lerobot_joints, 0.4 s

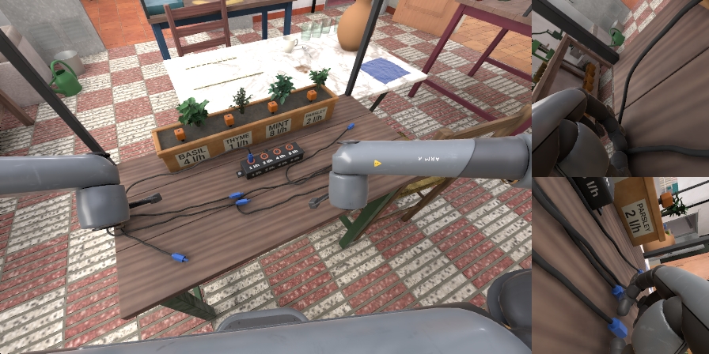R joints 59 78 -79 129 -160 86 -109, 479 -290 809, 12 -55 -83, 99 -3 17, 13, tips 18 26 108, 26 67 109, 6 44 75, -13 40 67. L joints 93 89 -119 128 -138 75 -74, 416 357 801, -9 24 -97, -79 -60 -8, 0, tips 18 -36 107, 24 -49 108, 6 -45 63, -14 -43 56. Torso joints 584. Base. Camera 123 -8 1331, 60 -6 -80, -10 -100 0
{"right_j1.pos": 58.8, "right_j2.pos": 78.4, "right_j3.pos": -79.2, "right_j4.pos": 128.9, "right_j5.pos": -160.0, "right_j6.pos": 86.2, "right_j7.pos": -109.1, "right_grip.pos": 14, "right_thumb_x.pos": 17.5, "right_thumb_y.pos": 25.7, "right_thumb_z.pos": 107.6, "right_index_x.pos": 25.8, "right_index_y.pos": 67.1, "right_index_z.pos": 108.8, "right_middle_x.pos": 5.6, "right_middle_y.pos": 44.1, "right_middle_z.pos": 75.3, "right_ring_x.pos": -13.1, "right_ring_y.pos": 40.0, "right_ring_z.pos": 66.7, "left_j1.pos": 92.6, "left_j2.pos": 89.3, "left_j3.pos": -119.0, "left_j4.pos": 128.4, "left_j5.pos": -138.4, "left_j6.pos": 75.5, "left_j7.pos": -74.1, "left_grip.pos": 0, "left_thumb_x.pos": 17.6, "left_thumb_y.pos": -36.0, "left_thumb_z.pos": 107.2, "left_index_x.pos": 24.1, "left_index_y.pos": -49.3, "left_index_z.pos": 108.1, "left_middle_x.pos": 5.6, "left_middle_y.pos": -44.9, "left_middle_z.pos": 63.5, "left_ring_x.pos": -13.6, "left_ring_y.pos": -43.3, "left_ring_z.pos": 56.0, "t1.pos": 584.5, "forward.pos": 0.0, "left.pos": 0.0, "turn_left.pos": 0.0}

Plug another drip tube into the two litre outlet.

{"right_j1.pos": 58.2, "right_j2.pos": 78.3, "right_j3.pos": -79.7, "right_j4.pos": 127.9, "right_j5.pos": -160.9, "right_j6.pos": 85.1, "right_j7.pos": -108.8, "right_grip.pos": 14, "right_thumb_x.pos": 17.3, "right_thumb_y.pos": 25.0, "right_thumb_z.pos": 107.8, "right_index_x.pos": 25.8, "right_index_y.pos": 67.6, "right_index_z.pos": 108.9, "right_middle_x.pos": 5.6, "right_middle_y.pos": 44.1, "right_middle_z.pos": 75.2, "right_ring_x.pos": -13.1, "right_ring_y.pos": 40.0, "right_ring_z.pos": 66.6, "left_j1.pos": 92.4, "left_j2.pos": 89.1, "left_j3.pos": -119.1, "left_j4.pos": 128.1, "left_j5.pos": -138.4, "left_j6.pos": 75.3, "left_j7.pos": -74.0, "left_grip.pos": 0, "left_thumb_x.pos": 18.1, "left_thumb_y.pos": -43.6, "left_thumb_z.pos": 104.3, "left_index_x.pos": 23.2, "left_index_y.pos": -42.7, "left_index_z.pos": 104.3, "left_middle_x.pos": 5.6, "left_middle_y.pos": -44.9, "left_middle_z.pos": 63.4, "left_ring_x.pos": -13.4, "left_ring_y.pos": -43.4, "left_ring_z.pos": 56.0, "t1.pos": 584.3, "forward.pos": 0.0, "left.pos": 0.0, "turn_left.pos": 0.0}
